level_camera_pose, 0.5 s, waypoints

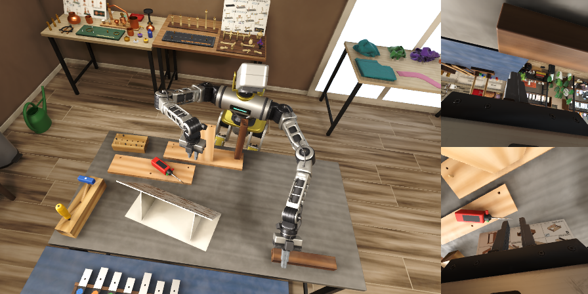R -58 951 699, 0 100 0, 94 0 -34, 21. L 349 1091 263, -8 64 -76, 99 0 -11, 0. Base. Camera 1921, 6 78 62, 100 -8 0
R485738425500600500594500466021 L587773316492564424599500489000 B500500500

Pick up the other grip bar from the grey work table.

R485738425500600500594500467021 L587777315492564424599500489000
